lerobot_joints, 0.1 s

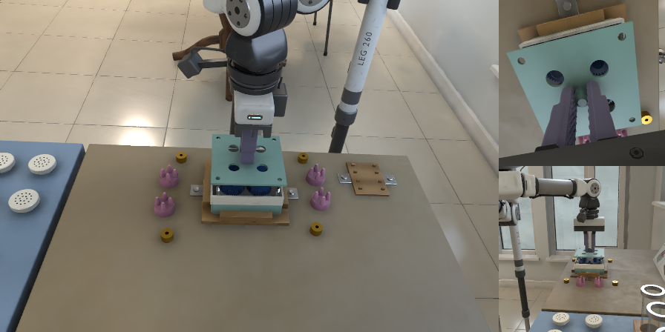R joints 58 107 -83 120 -72 87 -49, 646 34 92, 0 1 -100, -93 -37 0, 13. Torso joints 515. Base. Camera 1074 155 489, -70 -19 -69, -33 94 8
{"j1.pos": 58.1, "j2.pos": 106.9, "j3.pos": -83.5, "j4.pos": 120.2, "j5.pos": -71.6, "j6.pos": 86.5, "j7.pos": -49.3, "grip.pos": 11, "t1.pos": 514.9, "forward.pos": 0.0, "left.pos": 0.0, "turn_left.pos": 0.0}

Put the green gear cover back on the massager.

{"j1.pos": 57.9, "j2.pos": 106.7, "j3.pos": -84.0, "j4.pos": 120.4, "j5.pos": -72.1, "j6.pos": 86.2, "j7.pos": -49.1, "grip.pos": 7, "t1.pos": 514.9, "forward.pos": 0.1, "left.pos": 0.0, "turn_left.pos": 0.0}
